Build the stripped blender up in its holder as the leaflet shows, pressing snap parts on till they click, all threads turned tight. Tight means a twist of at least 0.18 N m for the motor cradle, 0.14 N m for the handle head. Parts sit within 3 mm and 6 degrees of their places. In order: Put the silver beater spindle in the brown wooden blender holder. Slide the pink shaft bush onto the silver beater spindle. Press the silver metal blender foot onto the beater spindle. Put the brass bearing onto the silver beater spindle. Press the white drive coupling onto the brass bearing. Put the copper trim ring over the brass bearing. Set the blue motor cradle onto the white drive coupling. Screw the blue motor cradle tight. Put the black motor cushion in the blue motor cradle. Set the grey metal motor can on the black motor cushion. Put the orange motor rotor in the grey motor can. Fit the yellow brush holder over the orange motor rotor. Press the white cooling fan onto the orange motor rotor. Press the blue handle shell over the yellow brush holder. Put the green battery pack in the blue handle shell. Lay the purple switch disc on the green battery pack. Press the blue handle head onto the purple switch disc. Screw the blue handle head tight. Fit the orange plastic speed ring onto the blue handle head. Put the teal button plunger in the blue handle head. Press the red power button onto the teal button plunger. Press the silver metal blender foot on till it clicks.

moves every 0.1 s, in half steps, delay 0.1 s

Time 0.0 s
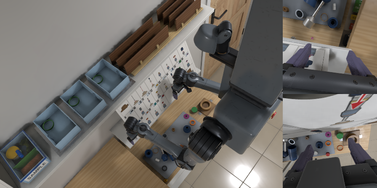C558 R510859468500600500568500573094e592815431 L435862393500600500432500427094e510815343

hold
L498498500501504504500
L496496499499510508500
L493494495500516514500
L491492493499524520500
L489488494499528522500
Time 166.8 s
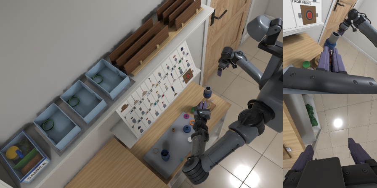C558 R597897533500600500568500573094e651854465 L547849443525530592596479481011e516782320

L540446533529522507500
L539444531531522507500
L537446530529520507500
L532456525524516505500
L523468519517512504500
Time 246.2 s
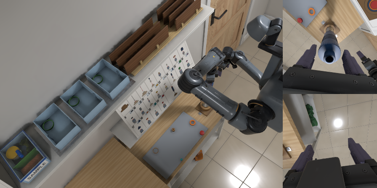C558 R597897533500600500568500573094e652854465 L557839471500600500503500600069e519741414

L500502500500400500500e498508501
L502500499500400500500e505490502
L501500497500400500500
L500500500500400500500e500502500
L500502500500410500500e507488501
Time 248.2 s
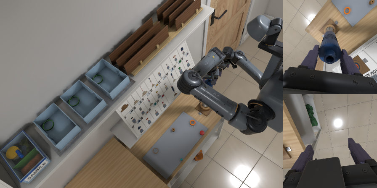C558 R597897533500600500568500573094e652853465 L557839471500600500402500521056e518743414

L501508497500598500500
L501508497500602500500
L499510498498604501500e516480506
L499510498498604501500e518476506
L501510497500604500500e515480505
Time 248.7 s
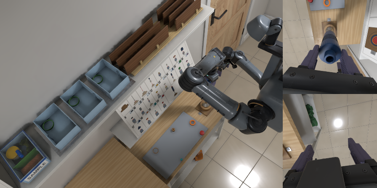C558 R597897533500600500568500573094e652853465 L557839471500600500455500589056e521737415

L501510497500604500500e515482505
L501510497498604501500e516482506
L502510499498604501500e516482506
L502510499498602501500e518482508
L501510497498604501500e520480507
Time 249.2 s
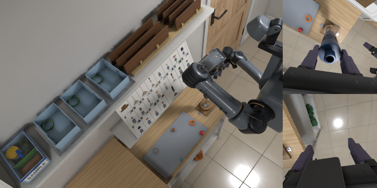C558 R597897533500600500568500573094e652854465 L557839471500600500558500582056e526729415

L501510497498604501500e521480509
L501512497498604501500e522482510
L501514497498604501500e522482510
L501514497498604501500e524484511
L503516497498602501500e524486511
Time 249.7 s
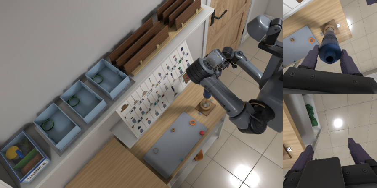C558 R597897533500600500568500573094e652853465 L557840471500600500600500507056e531724416

L502518495500604500500e515494511
L502518495500604500500e503504507
L502520495498604501500e504504509
L504520494498604501500e499510509
L504520494498604501500e499508507
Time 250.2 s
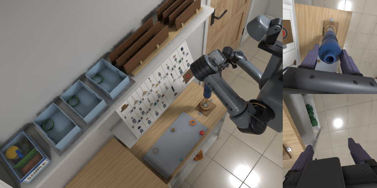C558 R597897533500600500568500573094e652853465 L557840471500600500562500422056e535721417

L504520494497594499500e492514506
L504518494497576499500e493512505
L502516495499550498500
L502514495499524498500
hold
